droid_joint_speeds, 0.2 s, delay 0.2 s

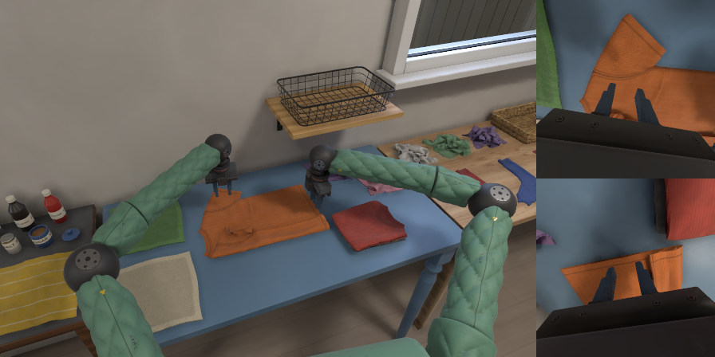R joints 117 55 -107 104 -78 88 -39, 769 -321 831, 7 0 -100, -100 6 -7, 35. L joints 108 19 -97 76 103 -90 46, 903 -12 872, 8 -1 -100, -17 -98 0, 35. Torso joints 332. Base. Camera -35 186 1714, 72 -29 -64, -38 -93 -1

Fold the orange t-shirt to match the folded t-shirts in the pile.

[-0.02, -0.02, 0.00, -0.04, -0.01, -0.01, -0.02, 0.68, -0.05, -0.03, 0.04, -0.09, -0.02, -0.02, -0.41, 0.68, 0.000, 0.000, 0.000, 0.00]
